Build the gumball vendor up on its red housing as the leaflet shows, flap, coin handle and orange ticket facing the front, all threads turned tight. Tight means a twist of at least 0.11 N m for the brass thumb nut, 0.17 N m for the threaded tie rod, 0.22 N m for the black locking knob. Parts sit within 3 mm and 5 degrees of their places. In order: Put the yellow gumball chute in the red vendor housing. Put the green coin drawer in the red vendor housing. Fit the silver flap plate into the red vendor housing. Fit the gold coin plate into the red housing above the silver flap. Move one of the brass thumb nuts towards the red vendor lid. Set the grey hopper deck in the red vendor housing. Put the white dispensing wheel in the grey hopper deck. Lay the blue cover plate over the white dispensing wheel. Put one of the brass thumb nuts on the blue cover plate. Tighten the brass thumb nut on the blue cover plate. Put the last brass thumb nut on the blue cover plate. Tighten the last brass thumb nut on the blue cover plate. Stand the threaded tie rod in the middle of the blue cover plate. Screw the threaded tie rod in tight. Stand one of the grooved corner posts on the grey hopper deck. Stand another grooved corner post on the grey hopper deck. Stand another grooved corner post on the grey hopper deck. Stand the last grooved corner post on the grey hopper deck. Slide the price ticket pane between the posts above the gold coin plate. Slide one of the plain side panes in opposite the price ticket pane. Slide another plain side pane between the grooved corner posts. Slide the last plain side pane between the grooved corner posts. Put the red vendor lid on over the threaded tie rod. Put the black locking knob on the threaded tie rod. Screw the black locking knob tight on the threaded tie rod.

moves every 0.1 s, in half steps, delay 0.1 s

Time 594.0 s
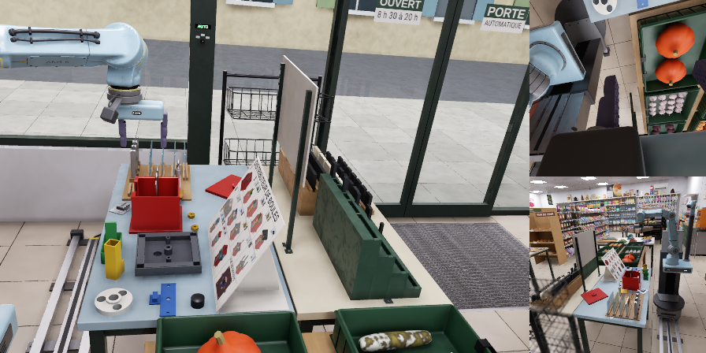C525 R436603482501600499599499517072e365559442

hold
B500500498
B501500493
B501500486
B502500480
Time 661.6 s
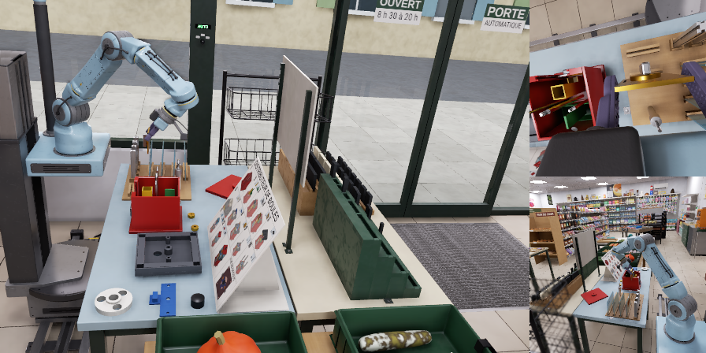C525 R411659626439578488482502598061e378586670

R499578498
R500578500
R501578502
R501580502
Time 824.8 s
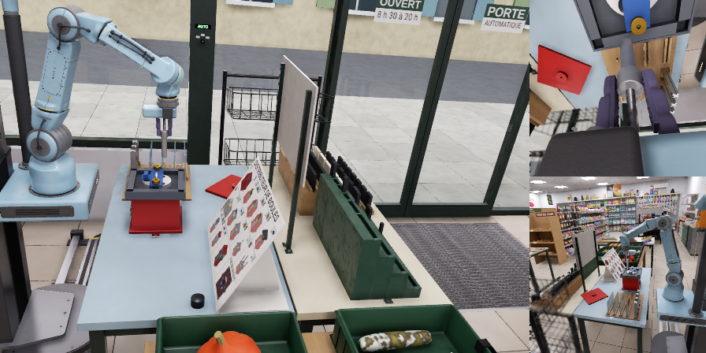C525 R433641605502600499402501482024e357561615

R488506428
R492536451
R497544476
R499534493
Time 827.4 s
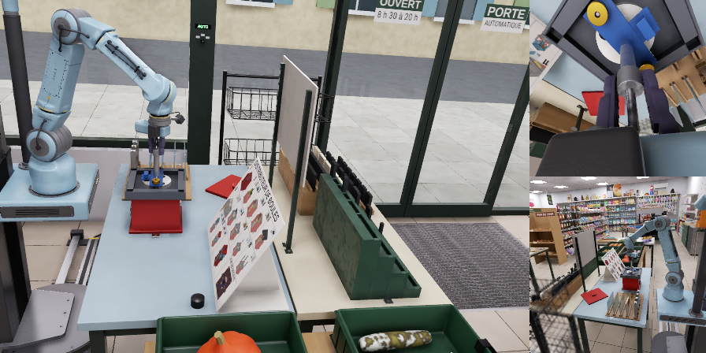C525 R430651588500600499414501551024e361563612

R493500492502606499500
R493500492502600499500
R495498497500582500500
R496500498500558500510
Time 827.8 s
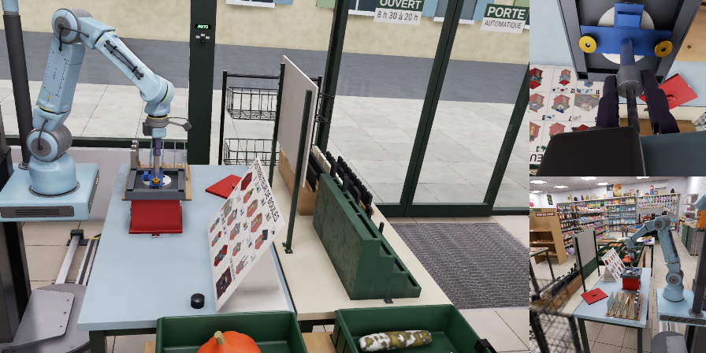C525 R429651587500600499463501593024e361562613

R499500496502532499507
R502500493499508498500
R505500496499478498500
R507500502500450500500
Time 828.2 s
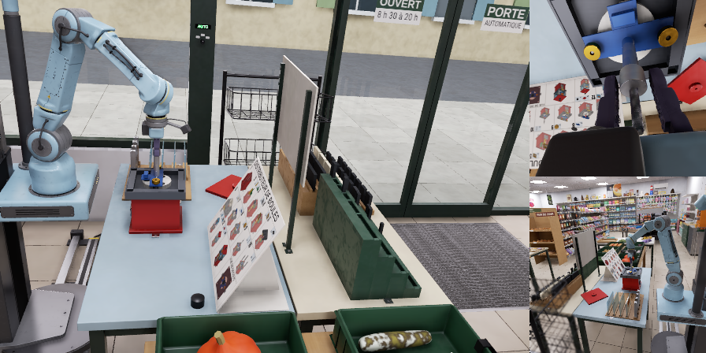C525 R429651586501600498480502598031e361562614

R508500503500424500500e502500487
R509500508500406500500e501500486
R509498511500398500500
R509500513498394501500
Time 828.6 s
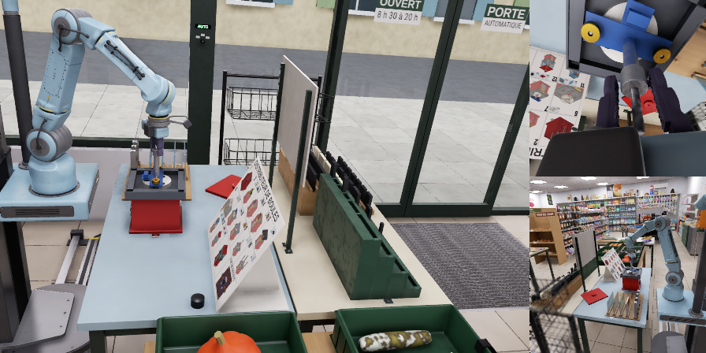C525 R431651588501600499422501562031e362563611

R506500513498392501500
R503500513500392500500
R499500514500394500500
R496500514500394500500
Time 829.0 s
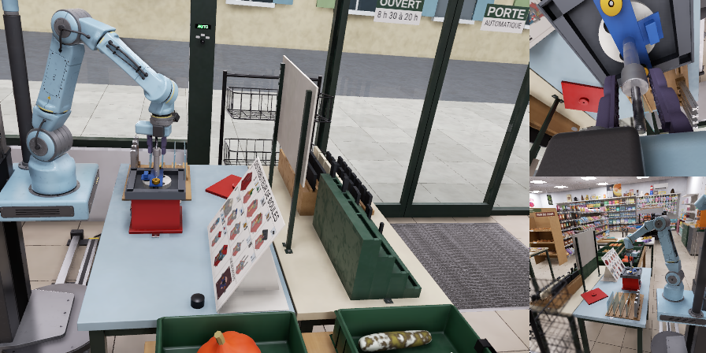C525 R432651590501600499401501486031e361563610

R493500514500396500500
R492500512500396500500
R491500511497398500500
R488500508497398500500
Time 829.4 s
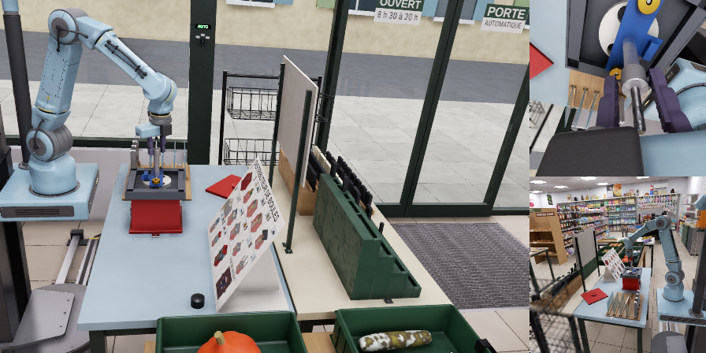C525 R430651593501600499440500420031e359562610

R487500506500398500500
R486500502500400500500
R487500501500402500500
R487500498500402500500
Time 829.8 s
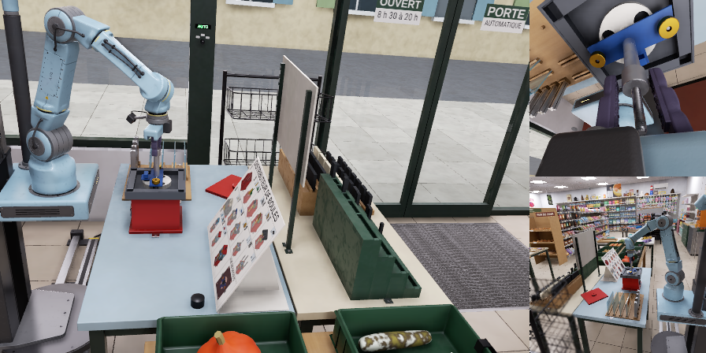C525 R427651594501600500512500401031e356561609

R488500495500400500500
R488500492499402498500
R489500491499406498500
R492500491498406501500
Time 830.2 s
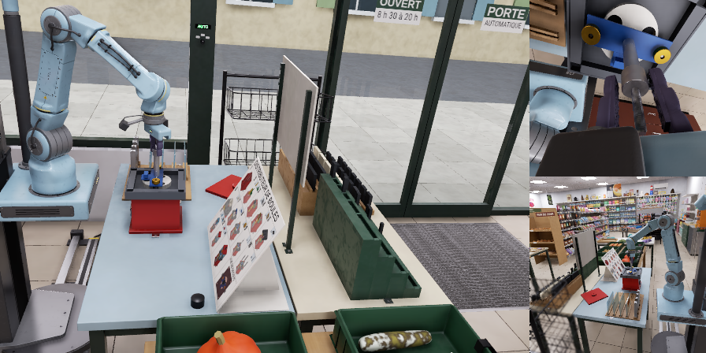C525 R425651592501600500576499435031e354561609

R495500488498406501500
R498500489500406500500
R498500489500416500500
R499500490500432500500
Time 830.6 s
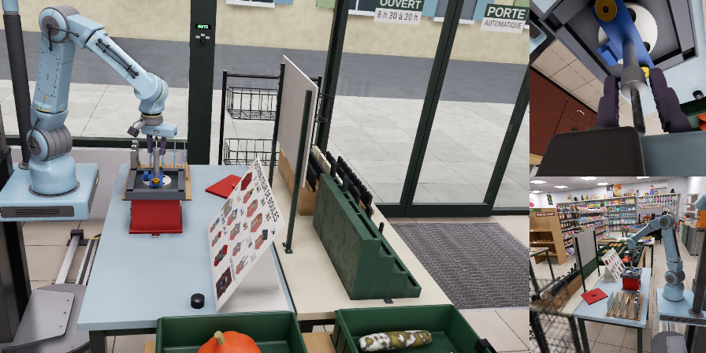C525 R424651590500600499600500497031e354561607

R502500493500454500500
R505500496500480500469
R506500500
hold
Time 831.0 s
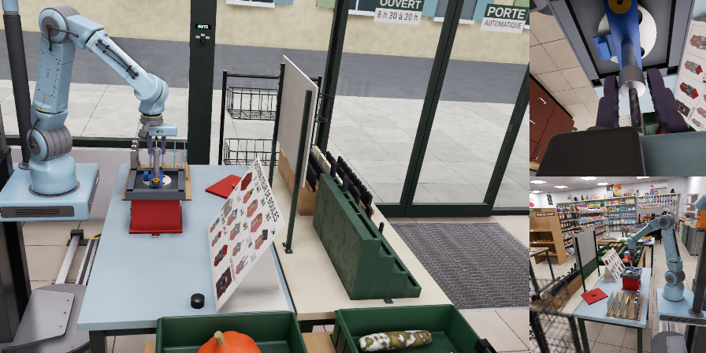C525 R424651589500600499598500518025e355561607

hold
hold
hold
R498500504500526500500
R497500505500552500500
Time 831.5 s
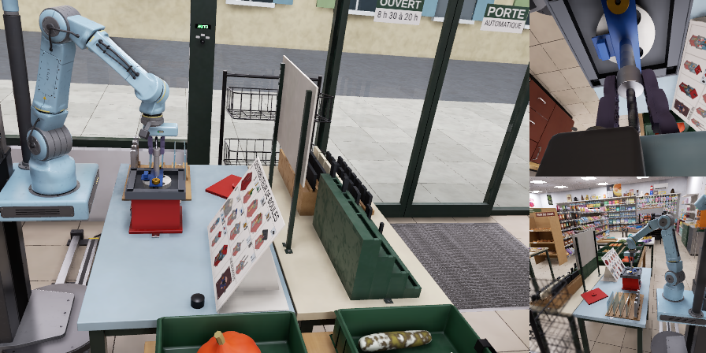C525 R425651589500600499599500516024e355561607

R499500508500574500500
R501500510500590500500
R502500511502598499500
R504500510502600499500
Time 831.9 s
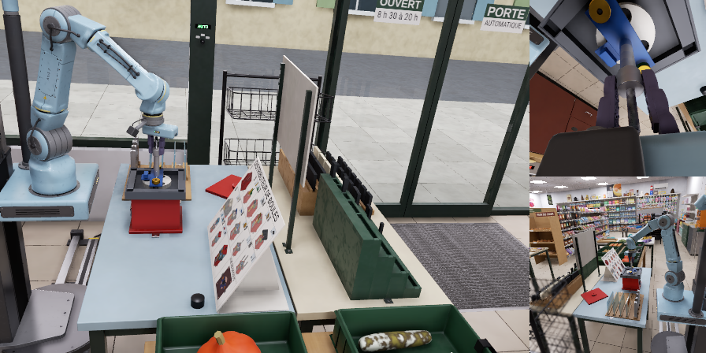C525 R425651591500600499590499457024e355561608

R505500509502598499500e503502497
R507500508500598500500
R508500506501600502500
R510500505501600502500
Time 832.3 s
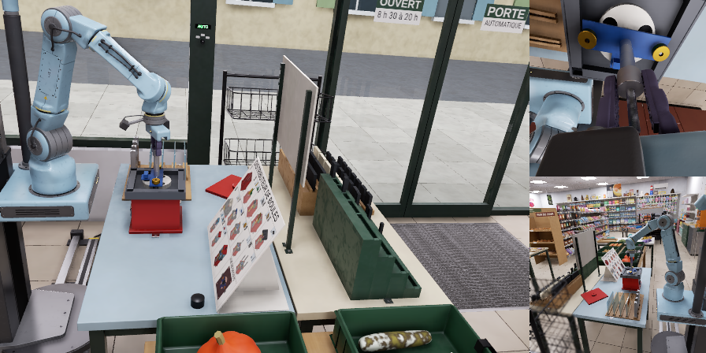C525 R427651592501600499538499407024e356561608

R510500505502598499500
R510500502502600499500
R510500499503604500500
R510500496503604500500
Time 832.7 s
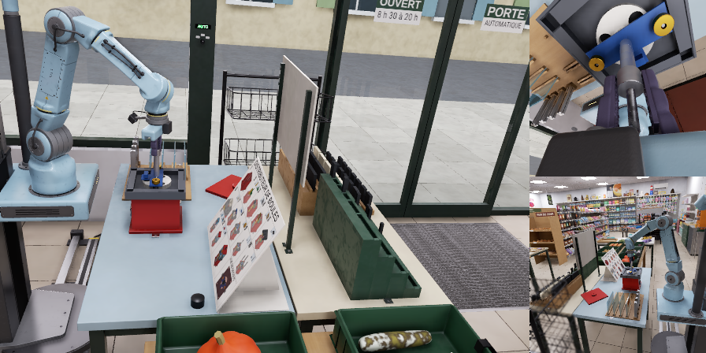C525 R429651593501600499464499407024e358562609

R509500495503604500500
R508500493503602500500
R506500492502602499500
R505500490502604499500
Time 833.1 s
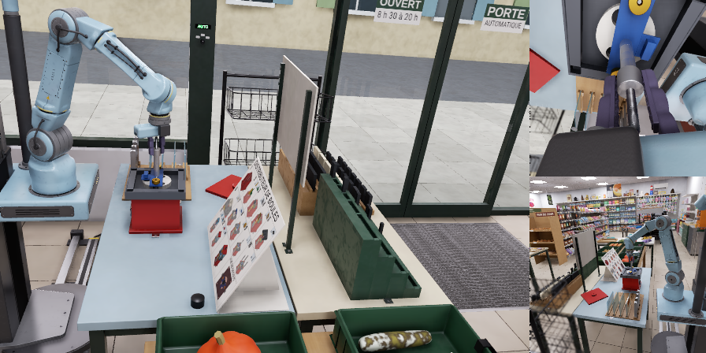C525 R430651591501600499409500458024e360562610

R502500490502604499500
R501500492502602499500
R499500490502602499500
R496500490502604499500
